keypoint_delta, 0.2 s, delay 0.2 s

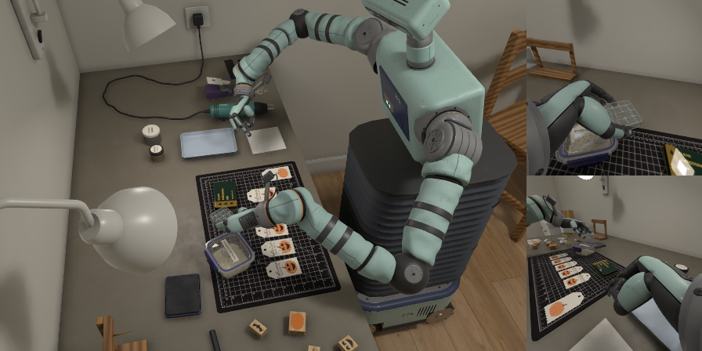R -45 968 1105, 41 68 -61, -76 -11 -64, 0, tips 18 37 68, 14 40 105, 5 36 62. L -97 946 761, -49 64 58, 76 -1 65, 30, tips 12 -9 105, 13 -66 105, 5 -38 53. Camera 1055, 0 72 69, 100 0 0

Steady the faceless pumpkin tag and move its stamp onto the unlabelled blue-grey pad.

R500500500t500501500i500500500m500500500 L465514431460501471493501482t501479497i502520496m500500500
